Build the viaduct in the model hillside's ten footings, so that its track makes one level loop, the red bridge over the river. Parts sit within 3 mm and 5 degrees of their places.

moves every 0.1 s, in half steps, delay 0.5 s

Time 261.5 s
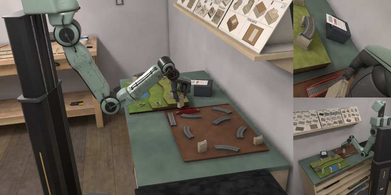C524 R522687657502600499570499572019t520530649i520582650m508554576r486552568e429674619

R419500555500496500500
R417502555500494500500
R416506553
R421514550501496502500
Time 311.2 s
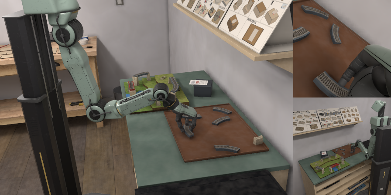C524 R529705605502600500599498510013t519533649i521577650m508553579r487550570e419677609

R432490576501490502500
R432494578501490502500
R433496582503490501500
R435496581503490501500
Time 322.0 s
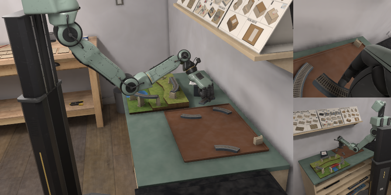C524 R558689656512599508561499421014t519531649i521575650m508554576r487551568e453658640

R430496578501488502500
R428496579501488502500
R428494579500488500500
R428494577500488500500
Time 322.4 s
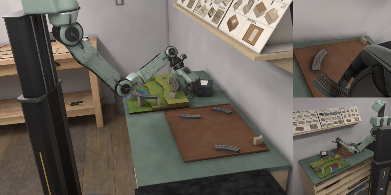C524 R543688675511599509568499427014t519531649i521575650m508554576r487551568e444662645

R427496575501488502500
R427496575501486502500
R427496575501486502500
R427494575501488502500t502512497i502490497
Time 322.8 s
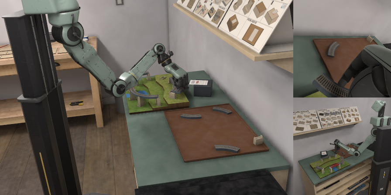C524 R527687692510599510574499433014t519531649i521575650m508554576r487551568e436664651

R427494573501488502500t502513497i502489497
R426494571501488502500t502512497i502490497
R426494571501488502500t501510498i501491497
R424494572500488500500t501511498i501489497
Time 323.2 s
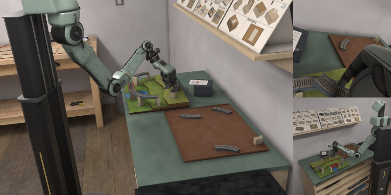C524 R511686709510599510581498441014t519531649i521575650m508554576r487551568e429664656

R424494572500488500500t501510498i501490497
R423494570501488502500t501506499i500494499
R423494570501488502500t501507499i501493499m500499501
R422496571503488501500t501509498i501491498
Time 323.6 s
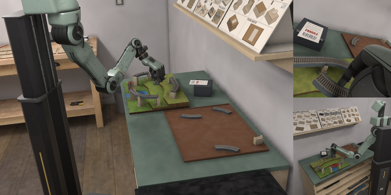C524 R494685726508599511586499448014t520532648i521576650m508554576r487551568e422663663

R421500569503486501500t501507499i501492498
R426504565501488502500t501509498i501491497
R432514559500490500500t501510498i501490497m500501500
R447524546500490500500t501512498i501489497
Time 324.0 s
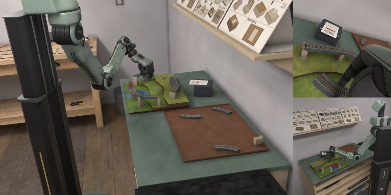C524 R477683742507599511590498456014t520531649i521576650m508554576r487551568e416660671

R467534527t501513497i502488497
R485528513503498501500t501514497m500500499
R496514501t501513497i502487496
R499502498
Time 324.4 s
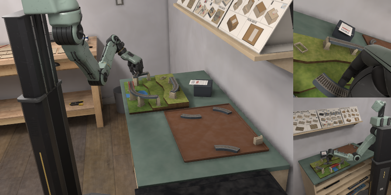C524 R460684757506599512594498465014t520531649i521576650m509553576r487551568e409656678

hold
hold
R500512500500498500500
R500522500500496500500t501509498i501491498
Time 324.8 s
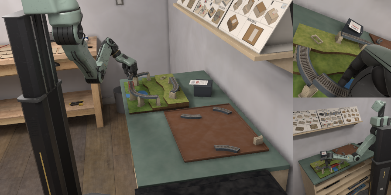C524 R453690762506599512595498468014t520532649i521576650m509554576r487551568e406655678

R500522500
R500514500
R500508500
hold
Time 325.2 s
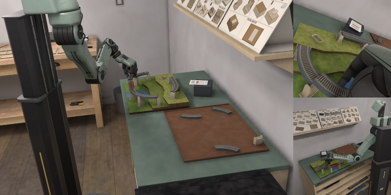C524 R453690762506599513595499468013t520532649i521576650m509554575r487551568e406656678

hold
Rt501507499i501493498
R499502498t500502500i500497500
Rt500499500i500501500
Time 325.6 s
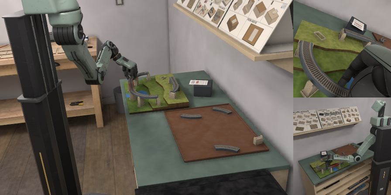C524 R453695762505599513595499470014t520532649i521576650m509554575r487551568e406656677

R500502500
Rt500499500i500501500
R500498500i500501500
R500492500t500497500i499503500
R501486497t500494499i499508499m500498503r500499503
R505468494500498500500m500499505r500498507
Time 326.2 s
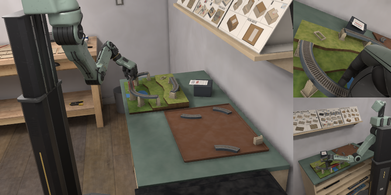C524 R453695762506599513595499470016t520530649i520577651m509554575r487551568e406657677

R513454488500494500500t500498500m500500507r500497508
R533456465498484501500m499500507r500498508
R554470439494476502500t500502500m499500507
R567484427494470502500t500501500m500500503r500500503
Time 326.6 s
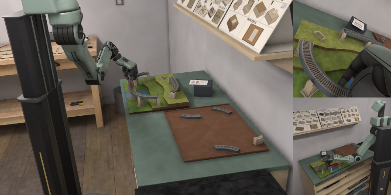C524 R453694762505599513595499470019t519528649i520580651m509554575r487551568e406657677

R570492423494466500500m500500503
R568500422494466500500m500500503r500500501
R566504423494466500500
R567504420496468499500m500500502
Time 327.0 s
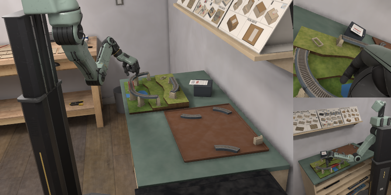C524 R458685757504599512598499478025t519525649i520586650m508553584r487548577e410660671

R567504420495468497500
R565504419495466497500
R565504419495466497500
R565504419495468497500
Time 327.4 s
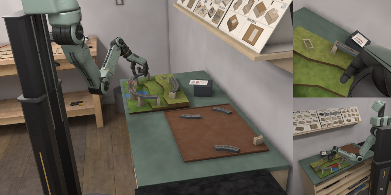C524 R473684739500600508600499504024t519526649i520587650m508552588r487548579e415668657

R563504420495468497500
R562504418495468497500
R562504418494468495500
R560504416494466495500
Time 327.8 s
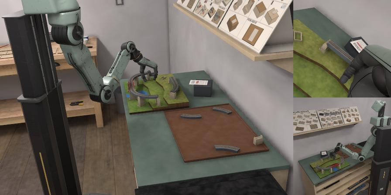C524 R488685721500600504595499531024t519526649i520587650m508552589r487548580e419673643

R559504414494466495500
R559504414494468495500
R557504415496468495500
R557504415496466495500
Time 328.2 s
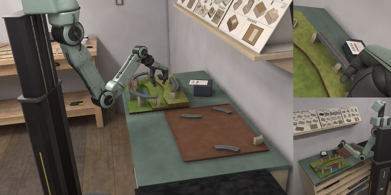C524 R503686703501600501584499554024t519526649i520587650m508552589r487548580e424674634

R557504415494466495500
R557508413497468497500
R555514414497468497500
R552526417496468495500
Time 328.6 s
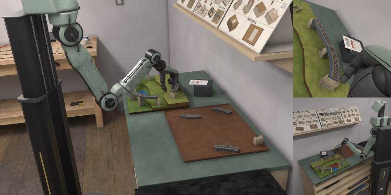C524 R516687684505600498567498574024t519526649i520587650m508552589r487548580e430673627

R549538422498470494500
R537554438499476496500
R526562456497484497500
R514560477497492497500
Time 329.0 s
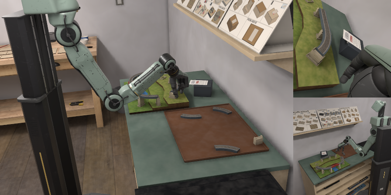C524 R529688665509600497546498589024t519526649i520587650m508552589r487548580e441669621

R504548492
R499528498
hold
hold
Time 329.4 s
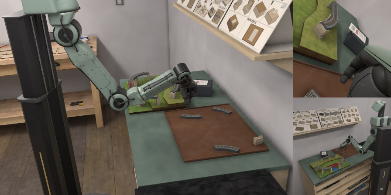C524 R539698649512599499526498596024t519526649i520587650m508552589r487548580e447667615

hold
R499512503500498500500
R499524504
R499524503
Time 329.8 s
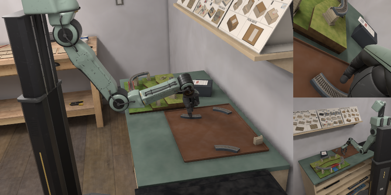C524 R540707647513599498524499597024t519526649i520587650m508552589r487548580e446667614

R498518501502500499500
R498510501
R500504500
hold
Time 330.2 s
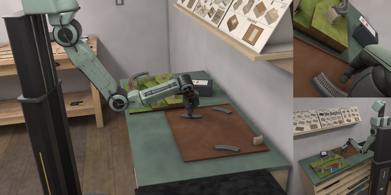C524 R540710648513599498523499597024t519526649i520587650m508552589r487548580e446667615

hold
Rt500503500i500497500
Rt500504500i500496500
Ri500496500
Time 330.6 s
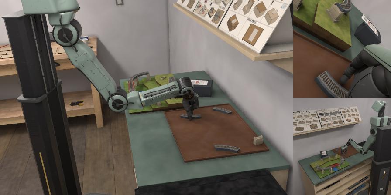C524 R540712648514599499523498597024t519526648i520587650m508552589r487548580e445668614

Rt500505500i500496500
Ri500496500
Rt500505500i500495500
Rt501506500i501495500
Rt501506500i501495500
Rt501507500i501495500
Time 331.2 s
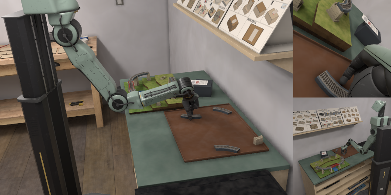C524 R540712648514599498523498597021t519527649i520583650m508552589r487548580e445668615

Rt501504499i500498499
Rt501509498i500494498m500500498r500500498
Rt501513497i501490497m500500496r500500496
Rt502515496i502489497
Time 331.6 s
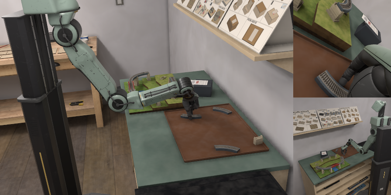C524 R540712648514599498523499597016t519530649i521578650m508552589r487548580e445668615

Rt502515496i502488497m500500496r500500496
Rm500500496r500500497
Rm500500496r500500497
Rt502514497m500500496r500501497
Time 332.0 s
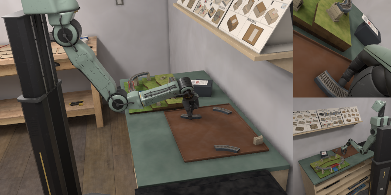C524 R540712648514599498523499597014t519531649i521576650m508552588r487548578e445668615

R500490500
R499464503500498500500m500500496r500501497
R490440516500492500500t502510498i501492498r500501497
R475428533500484500500t502508498i501493498m500501497
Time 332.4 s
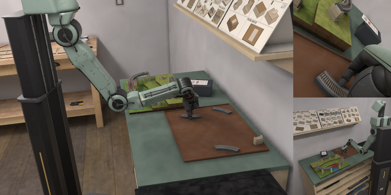C524 R540712648514599498523498597013t519532648i521576650m508553583r487548574e445668614

R460432552500476500500t502510498i501491497r500501498
R450446568501468502500t501511498i501490497r500502499
R446462576501464502500t501512498i501488497m500501499
R445472578501462502500t501514497i502487497
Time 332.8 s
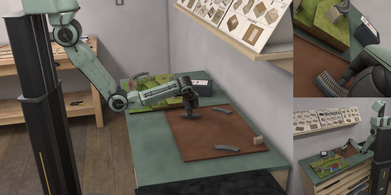C524 R540706648514599499522498598013t519532649i521576650m508553578r487549570e446667615

R442478577503462501500
R442480577503462501500
R443486572501464504500i502487496
R448490567501468504500
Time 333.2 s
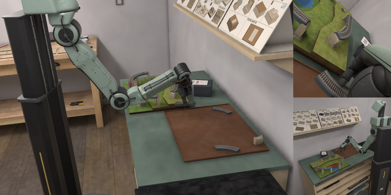C524 R530693661514599502502498600013t519532649i521576650m508554576r487551568e447666620

R457500555501474502500
R468512539501480502500
R482516522503488501500
R492508509t502509498i501492498
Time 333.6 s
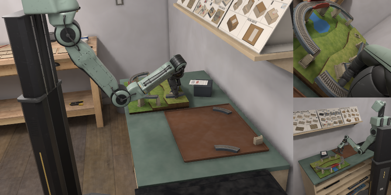C524 R517688678513599506473498596013t519533649i521576650m508554576r487552568e447665627

Rt502508498i501493498
Rt501506499i500494499m500499501
Rm500499502r500499501
R500508500500498500500r500499502
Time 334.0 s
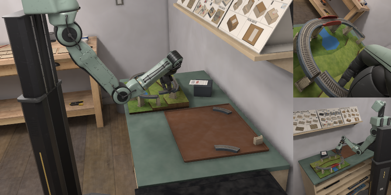C524 R508689689511599508456497590013t519532649i521576650m508554576r487552568e446665631

R501520497502496499500i501493498m500500502
R501524497502496499500
R499518498
R500510500
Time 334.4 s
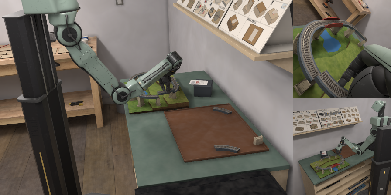C524 R508690689511599509456497590014t519532649i521577650m508554576r487552568e445665631

hold
Rt500507498
hold
hold
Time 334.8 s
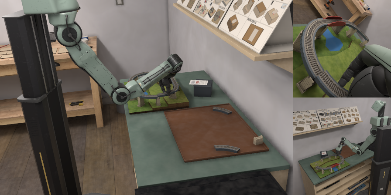C524 R508694689511599510453496588014t519532649i521576650m508553578r487551570e445666630

R500502500t500503499i500497499
Rt500500501i500499500
R500502500t500499500i500501500
hold
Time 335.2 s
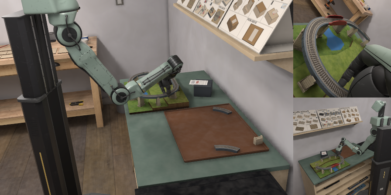C524 R508695689511599510453496588014t519532649i521576650m508553578r487551570e445666630

Rt501499500i500501500
R500498500i500501500
R500494500t500495500i499505500
R502486499t500494500i499508500m500500502r500498505
R505472494500504500500t500497500m500497505r500498507
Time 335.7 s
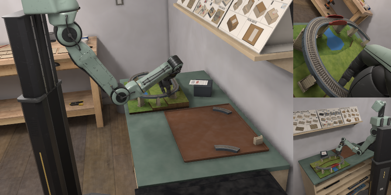C524 R508695689511599510454496588016t519530649i521578650m508553578r487551570e444666630

R509462489499510503500m500497506r500498507
R517466480498520507500m499500507r500499505
R526478469499528509500m499502506r500500503
R530484463499532509500m500500503r500500502
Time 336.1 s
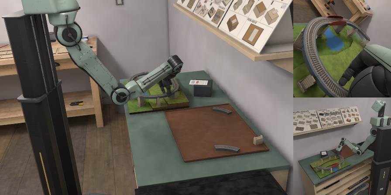C524 R508693689511599510453496588023t519526649i520583650m508553579r487550571e445666631

R532488463499534509500m500501503
R532492463500534508500
R532494463500534508500
R532494461500536508500
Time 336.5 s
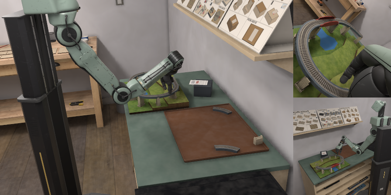C524 R512687685508599508467495594024t519526649i520587650m508552587r487548579e447665629

R532492461502534508500
R530494461502534508500
R532494461502534508500
R532494461503534510500
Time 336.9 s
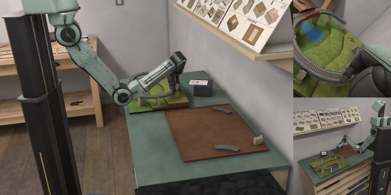C524 R519685676502600506493494600025t519526649i520587650m508553589r487548580e449665625

R531494459504534507500
R529494459504534507500
R529494459504534507500
R531494457506534506500
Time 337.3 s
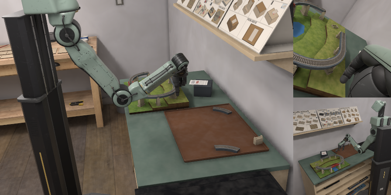C524 R526683667497600508521492598025t519526649i520587650m508553590r487548580e449665620

R529496458506534506500
R529496458506534505500
R529494459506534505500
R529494459508534506500
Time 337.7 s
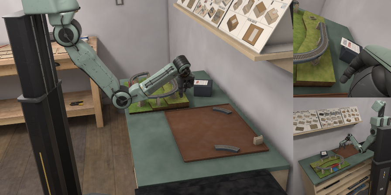C524 R533682658494599513546491588025t519526649i520587650m508553590r487548580e449665616

R529494458508534504500
R528496456508534504500
R526496456508534504500
R527494458507534502500
